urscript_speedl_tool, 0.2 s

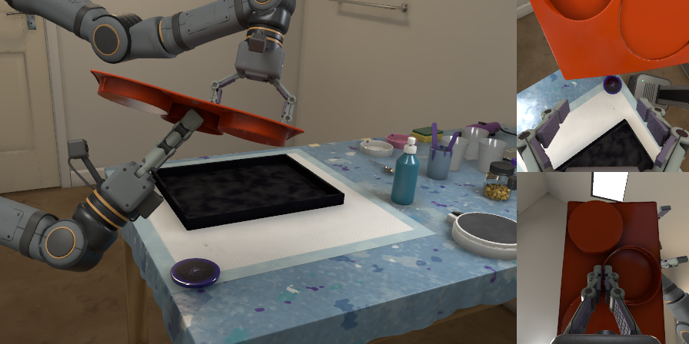R -87 206 697, 64 -67 37, -12 39 92, 3. L -9 257 848, -16 91 -38, -99 -12 12, 106. Camera 531, 2 37 93, 100 -5 0

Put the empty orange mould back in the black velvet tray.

speedl(in_tool([0.000, 0.000, 0.000, 0.00, 0.00, 0.00]), a=5) # right
rq_move(255) # right
speedl(in_tool([0.171, 0.017, -0.127, -0.02, 0.08, -0.23]), a=5) # left
rq_move(0) # left
